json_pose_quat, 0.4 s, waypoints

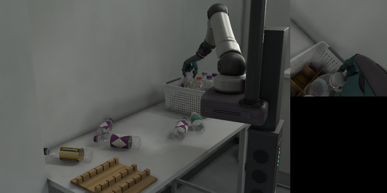R 445 -503 965, 3 1 -100, 100 2 3, 25, tips 15 19 124, 15 74 125, 6 43 74, -10 40 66, -22 39 60. Base. Camera -303 1418 1453, 46 -84 -29, -88 -48 -2
{"arm": {"position": [0.445, -0.503, 0.965], "rotation": [0.005, 0.698, 0.716, 0.014], "gripper": 0.025, "thumb": [0.015, 0.019, 0.124], "index": [0.015, 0.074, 0.125], "middle": [0.006, 0.043, 0.074], "ring": [-0.010, 0.040, 0.066], "little": [-0.022, 0.039, 0.060]}, "base": [0.000, 0.000, 0.000]}

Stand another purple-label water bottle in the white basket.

{"arm": {"position": [0.466, -0.455, 1.014], "rotation": [-0.022, 0.685, 0.727, -0.035], "gripper": 0.027, "thumb": [0.016, 0.018, 0.124], "index": [0.015, 0.076, 0.125], "little": [-0.022, 0.039, 0.059]}}
